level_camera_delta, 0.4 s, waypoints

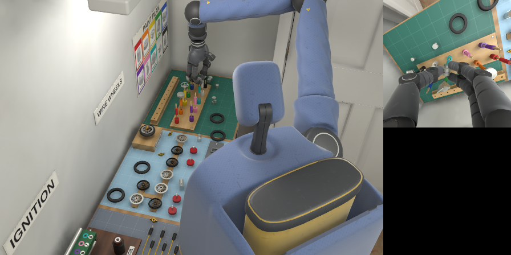R 43 1107 1589, 5 100 6, -66 8 -75, 7, tips 0 -18 177, 15 11 176, -15 12 177. Base. Camera 1249, 1 66 75, 100 -1 0

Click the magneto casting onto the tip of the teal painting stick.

R497509497500500500493t500514495i500491497m500491497 B500500500
